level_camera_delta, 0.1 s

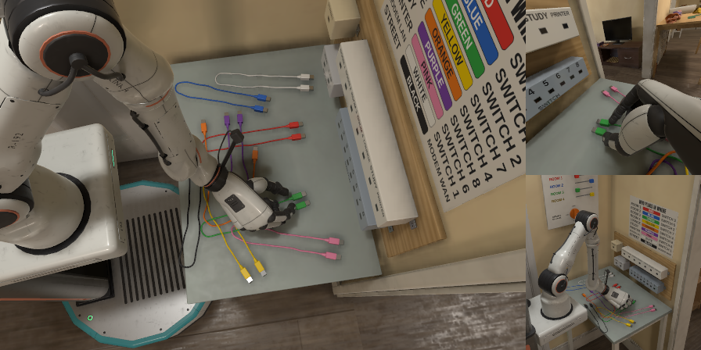R 48 884 237, 62 74 28, 38 3 -92, 8, tips 21 46 177, 22 87 178, 9 62 105, -14 57 94, -30 55 84. Camera 920, -1 95 32, 100 1 0

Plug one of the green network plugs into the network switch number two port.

R498500505500503500499t500500500i499499500m500500500r500501499l501499499
